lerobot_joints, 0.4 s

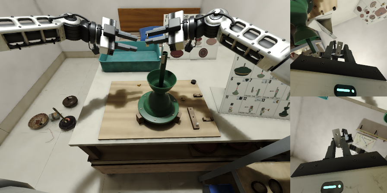R joints 79 23 -73 69 -45 48 84, 564 62 326, 8 95 -29, -83 -9 -55, 20. L joints 97 52 -105 86 -16 36 66, 564 121 300, 33 -88 -34, 83 9 55, 32. Torso joints 463. Base. Head 8 49. Camera 117 12 513, 65 10 -75, 15 -99 0
{"right_j1.pos": 79.3, "right_j2.pos": 23.0, "right_j3.pos": -73.0, "right_j4.pos": 69.4, "right_j5.pos": -45.5, "right_j6.pos": 47.7, "right_j7.pos": 83.7, "right_grip.pos": 18, "left_j1.pos": 96.9, "left_j2.pos": 52.0, "left_j3.pos": -104.9, "left_j4.pos": 86.4, "left_j5.pos": -16.2, "left_j6.pos": 36.5, "left_j7.pos": 65.7, "left_grip.pos": 29, "t1.pos": 463.0, "forward.pos": 0.0, "left.pos": 0.0, "turn_left.pos": 0.0, "pan.pos": 8.4, "tilt.pos": 48.8}

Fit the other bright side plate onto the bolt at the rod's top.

{"right_j1.pos": 82.8, "right_j2.pos": 23.0, "right_j3.pos": -72.8, "right_j4.pos": 69.3, "right_j5.pos": -45.2, "right_j6.pos": 48.9, "right_j7.pos": 86.8, "right_grip.pos": 0, "left_j1.pos": 96.8, "left_j2.pos": 51.9, "left_j3.pos": -104.8, "left_j4.pos": 86.4, "left_j5.pos": -16.1, "left_j6.pos": 36.5, "left_j7.pos": 65.7, "left_grip.pos": 29, "t1.pos": 463.0, "forward.pos": 0.0, "left.pos": -0.1, "turn_left.pos": 0.0, "pan.pos": 8.2, "tilt.pos": 48.7}
